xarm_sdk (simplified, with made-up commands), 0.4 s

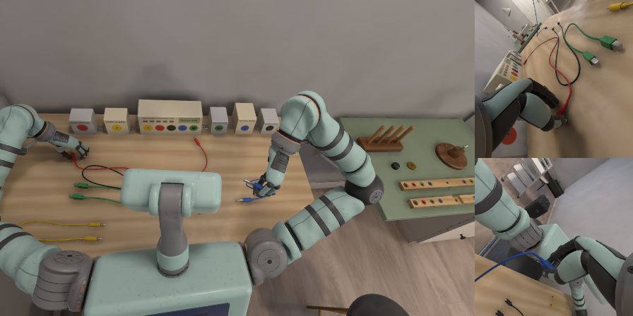R 274 -205 1107, 8 24 -97, -94 33 0, 9, tips 13 28 104, 18 50 105, 4 50 105. L 570 317 812, -1 0 -100, 0 100 0, 25, tips 13 -20 104, 16 -58 105, 3 -58 105. Base. Camera 3 -2 1653, 53 -24 -81, -15 -97 19
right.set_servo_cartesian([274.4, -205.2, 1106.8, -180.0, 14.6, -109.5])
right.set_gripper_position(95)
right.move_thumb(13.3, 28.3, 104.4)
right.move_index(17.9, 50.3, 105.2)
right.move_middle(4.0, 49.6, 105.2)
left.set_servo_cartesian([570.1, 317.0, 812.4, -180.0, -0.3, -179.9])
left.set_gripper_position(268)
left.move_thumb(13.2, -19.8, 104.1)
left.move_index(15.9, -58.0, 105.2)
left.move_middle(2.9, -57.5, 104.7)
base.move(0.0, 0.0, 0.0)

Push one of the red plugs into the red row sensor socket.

right.set_servo_cartesian([274.4, -205.0, 1106.9, -180.0, 14.6, -109.5])
right.set_gripper_position(0)
right.move_thumb(14.6, 50.3, 95.4)
right.move_index(16.9, 36.5, 99.4)
right.move_middle(4.1, 41.0, 101.3)
left.set_servo_cartesian([569.7, 316.7, 831.3, -180.0, -0.3, -180.2])
left.set_gripper_position(276)
left.move_thumb(12.3, -19.6, 104.1)
left.move_index(17.0, -58.7, 105.2)
left.move_middle(3.0, -58.4, 104.7)
base.move(0.1, -0.1, 0.0)
